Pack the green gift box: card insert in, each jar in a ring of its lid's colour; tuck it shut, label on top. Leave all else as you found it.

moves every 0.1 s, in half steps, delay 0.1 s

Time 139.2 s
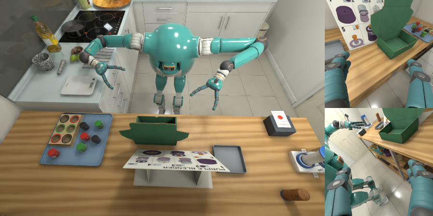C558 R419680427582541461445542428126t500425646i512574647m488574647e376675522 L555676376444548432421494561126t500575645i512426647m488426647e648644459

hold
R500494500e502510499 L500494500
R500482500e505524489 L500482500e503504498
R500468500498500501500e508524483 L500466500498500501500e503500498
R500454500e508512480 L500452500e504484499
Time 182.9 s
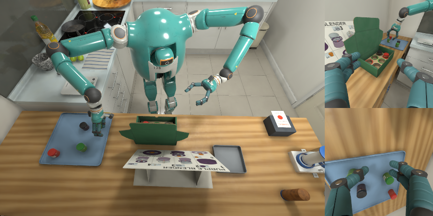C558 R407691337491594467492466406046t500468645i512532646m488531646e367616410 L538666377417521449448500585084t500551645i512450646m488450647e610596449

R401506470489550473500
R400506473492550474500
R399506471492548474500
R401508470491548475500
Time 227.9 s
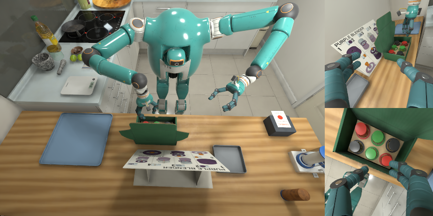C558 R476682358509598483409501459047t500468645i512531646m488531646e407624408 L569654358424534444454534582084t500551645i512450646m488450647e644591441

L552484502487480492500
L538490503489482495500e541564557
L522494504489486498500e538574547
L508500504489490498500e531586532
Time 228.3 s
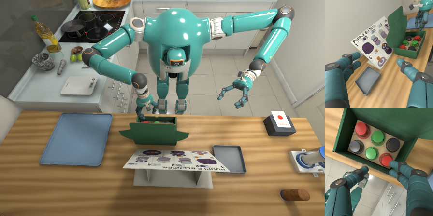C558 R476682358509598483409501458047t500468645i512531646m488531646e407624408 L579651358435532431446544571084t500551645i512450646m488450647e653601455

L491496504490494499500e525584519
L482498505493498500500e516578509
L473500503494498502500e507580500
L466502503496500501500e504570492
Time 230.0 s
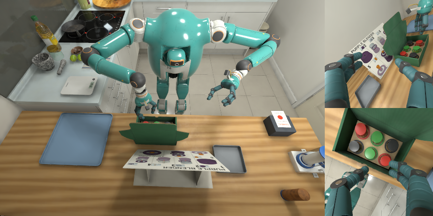C558 R474681358511598481410501456044t500469645i512530646m488530646e404623409 L562649358434526429448552567070t500543645i512457646m488456647e657636449

R463488496490488492500t500499501i500501501m500500501 L410478466504518485500t500491500i500511500m500512500e449536388
R456482496486486490500 L398474460505522482500t500498500i500501500m500501500e433520371
R446482495484484487500i500502500 L390472458508522480500t500492499i500504499m500504499
R440480492483482485500i500501500 L386470459508522480500t500495500i500503500m500504500
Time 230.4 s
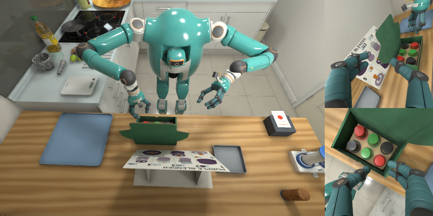C558 R466678357518595473414502448040t500471645i512528647m488528647e396622418 L543645351429536440463554576049t500534645i512469646m488468647e646642425

R438474493481480486500 L387466458507522481500
R439478495482480488500 L389470456507522481500t500497500i500503500m500503500
R445482493482482488500 L389472456507520481500t500491498i500507499m500507498
R450484493485484488500 L392472457505520482500t500499500i500501500m500501500
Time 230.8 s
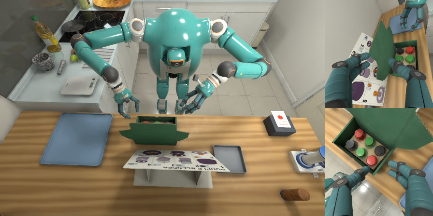C558 R453673355532588465423503436041t500470646i512529647m488529647e386619433 L518639342426550455485553583041t500529645i512472646m488472647e624637400

R458484495486486490500 L403484459504518485500t500502501i500499501
R466486496487488492500 L423502460505512489500i500497501m500497501
R473490496491492494500 L444524460503506493500
R479492497495494496500 L462540461t500501500m500499500
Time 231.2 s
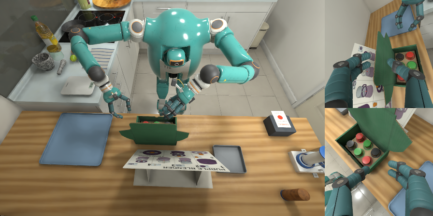C558 R444669354542581459430501428041t500470646i512529647m488529647e382617443 L497637334428561467502550587038t500528646i512473647m488473647e600630387

R489496498496496498500 L473548467
R496498501 L482546476
L486542486
R500500500 L488540493
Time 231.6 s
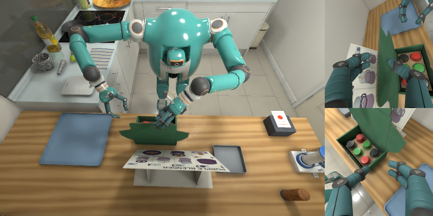C558 R441668353545579458432500426041t500470646i512529647m488529647e381617445 L490646327428562468504550587040t500529646i512472647m488472647e591634385

L494528494
L497512499e501500502
hold
hold
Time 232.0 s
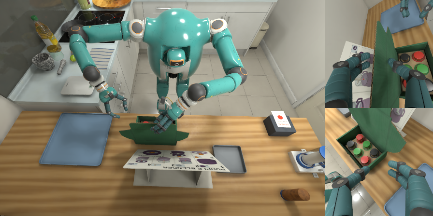C558 R441668353545579458432500426041t500470646i512529647m488529647e381617445 L488652326428562468503550587040t500529646i512472647m488472647e590637386

hold
hold
L501500502493500500500t500495500i500505500m500505500
L501500504484502501500
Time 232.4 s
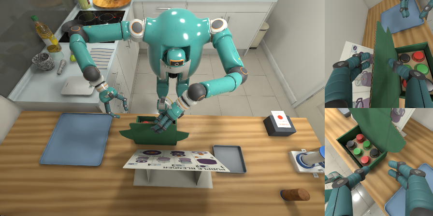C558 R441668353545579458432500426041t500470646i512529647m488529647e381617445 L488652326428561468503550587040t500529646i512472647m488472647e590636386

L502502506481502501500t500495500i500505500m500505500
L500500507481500501500t500495500i500505500m500505500
L500500507482500502500t500495500i500505500m500505500
L500502507484500501500t500495500i500505500m500505500
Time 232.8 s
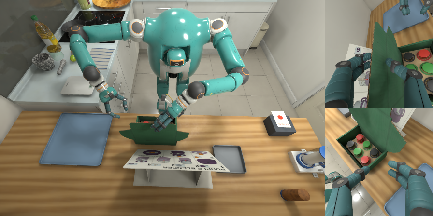C558 R441668353545579458432500426041t500470646i512529647m488529647e381617445 L488652327428556460504561580028t500523646i512478647m488478647e593638387

L500502507483500499500t500495500i500506500m500505500
L500502507481500501500t500495500i500506500m500505500
L501502509479500502500t500495500i500506500m500505500
L501502509477500501500t500495500i500506500m500505500
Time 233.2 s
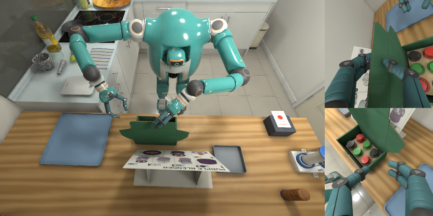C558 R441668353545579458432500426041t500470646i512529647m488529647e381617445 L488652328427550453503571571016t500517646i512484647m488484647e596641388

L501506512472500502500t500500499i500501499m500505500
L500508514467500501500t500501500m500505500
L499510517465500502500m500505500
L499512517463502503500m500505500
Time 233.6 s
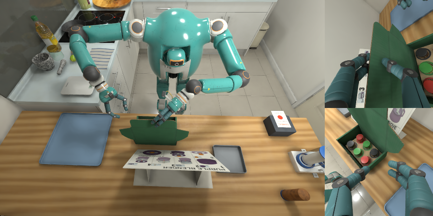C558 R441668353545579458432500426041t500470646i512529647m488529647e381617445 L489653331427539444503584554013t500516645i512482648m488489647e599648390

L499516517462502501500t500499500m500501500
L499518517460500501500t500493498i500510497m500504498e504564531
L501524516458500502500t500488495i500516495m500508496e501572538
L500532514460500501500t500484493i500520493m500511495
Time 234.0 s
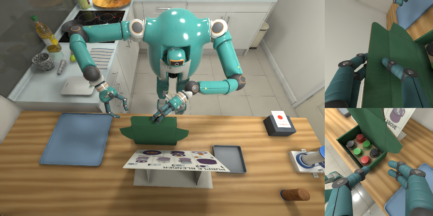C558 R441668354545579458432500426041t500470646i512529647m488529647e381617445 L489654334426520436501596529012t500515646i512479648m488493646e601660396

L499538510460498501500i500520493m500508496
L502540506461498502500t500490495i500519492m500508496
L501546502467498501500t500492497m500509496
L502550496473498499500t500495498i500518493m500511495
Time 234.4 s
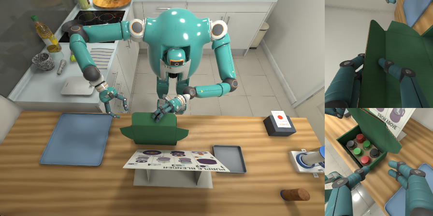C558 R441668354545579458432500426041t500470646i512529647m488529647e381617445 L488659338426499433499600499001t500507642i512483647m488495645e599677406

L504552488477498498500t500497499m500513494
L503550483481498501500i500513495m500515492
L504538488490498499500i500508496m500518491
Lt500495498i500505498m500516493
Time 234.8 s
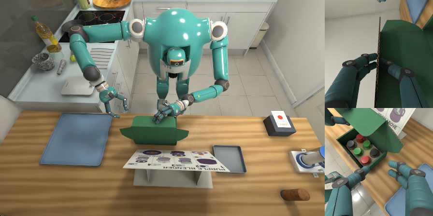C558 R441668354545579458432500426041t500470646i512529647m488529647e381617445 L488666337426485434498598480000t500507642i512491645m488490647e593689417

Li500503499m500518492
Lm500519491
Rt500501500i500499500m500499500 L501512494t500496498i500503499m500515493
L501496497513500498500t500499499i500501499m500506498
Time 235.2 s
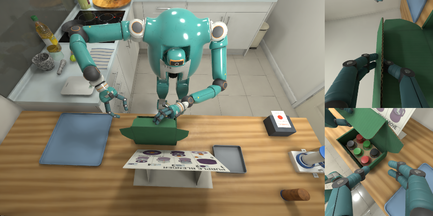C558 R441668354545579458432500426041t500470646i512529647m488529647e381617445 L489667337426484435498598478000t500507643i512491645m488489647e592690418

L501476502525500498500t500501500i500499500m500499500
L502462503534500497500t500502500i500498500m500498500
L502456503537500497500t500504500i500498499m500496500
L506456513535500498500t500505500i500498499m500495500e530424448
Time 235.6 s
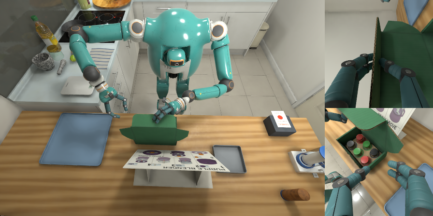C558 R441668353545579458432500426040t500471646i512528647m488528647e381617445 L489662337426497433500600496004t500509643i512488645m488488647e598681410

L511462527533500499500t500515501i500487500m500487499e529436464
L525468541534496501500t500520502i500481502m500486500e532452479
L540476545538490503500t500514502i500487502m500489500
L556488533543484507500i500495501
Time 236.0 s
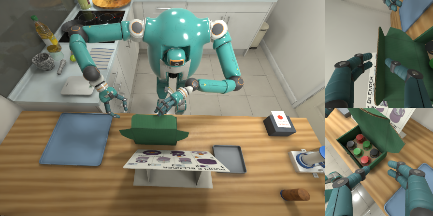C558 R441668353545579458432500426040t500471646i512528647m488528647e381617445 L493654344428515433499597522034t500526645i512474646m488476647e604668402

L563496515548480511500
L567500506550476510500
R501500497 L565500504550476510500
R498498487 L565500504548476511500e526478502
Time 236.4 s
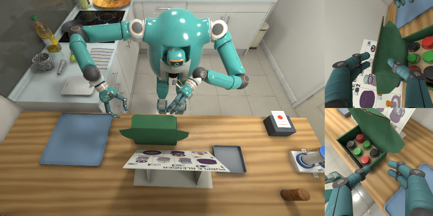C558 R441668353545579458432500426040t500471646i512528647m488528647e381617445 L507653348437535431486583554040t500529645i512472647m488472647e610665403

R495496474 L567502503548476511500e526478502
R493492461502498499500 L562506495548474511500e519480499
R491488451 L554514483550474510500
R488486443 L545518467548476511500
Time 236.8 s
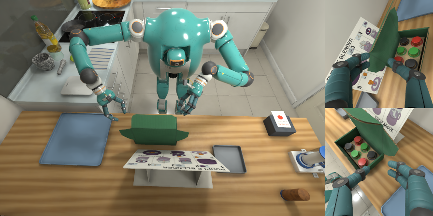C558 R440666347546579459433501426040t500471646i512528647m488528647e383619441 L521655348445554436468556576040t500529645i512472647m488472647e616661403

R488490438 L538524456548476511500
R494502444 L534530451548476511500
R499514452e522512461 L534530451548476511500
R504524463 L531532450546478510500
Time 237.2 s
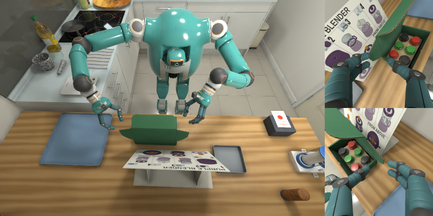C558 R438666335546579459433501426040t500471646i512528647m488528647e387623431 L530661339450571451450523583040t500529645i512472647m488472647e614658401

R511526473 L524534450540480509500
R519530482 L507542452523488506500
R523524487 L489542459506494501500
R524522489 L474542472500498500500
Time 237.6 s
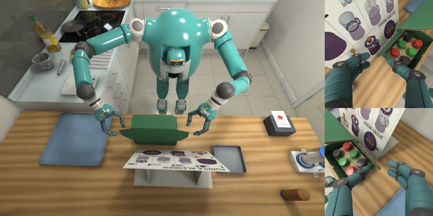C558 R441671329546579459433501426040t500471646i512528647m488528647e391626425 L533669328451579463440500580040t500529645i512472647m488472647e609657398

R524522489 L466534482
R522520490 L465530487
R517516493 L472526490499500498500
R509508496 L484516494
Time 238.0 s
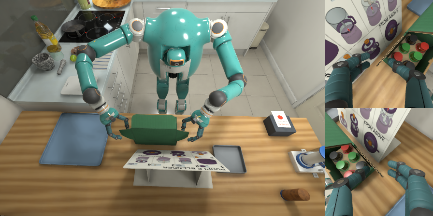C558 R446676327546579459433501426040t500471646i512528647m488528647e393629422 L526677324451579463439500579040t500529645i512472647m488472647e603659397

hold
L500500500
hold
R499502503t500505500i500496500m500495500 Lt500496500i500504500m500505500
R499502506496506498500i500495500 L498500504498494504500t500495500i500505500m500506500
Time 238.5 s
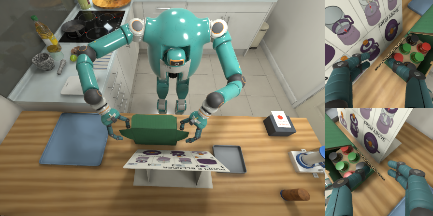C558 R447676327546579459433501426039t500471646i512528647m488528647e394629421 L525678324451579463439500579040t500529645i512472647m488472647e601660396

R498504508494514494500t500505500i500495500m500495500 L496500508494486509500t500495500i500505500m500506500
R499502510493516493500t500505500i500495500m500495500 L495502511494484509500t500495500i500505500m500506500
R498502508491516494500t500505500i500495500m500495500 L498502508493484507500t500495500i500505500m500506500
R502502506491516494500t500505500i500495500m500495500 L498500508493486507500t500495500i500505500m500506500
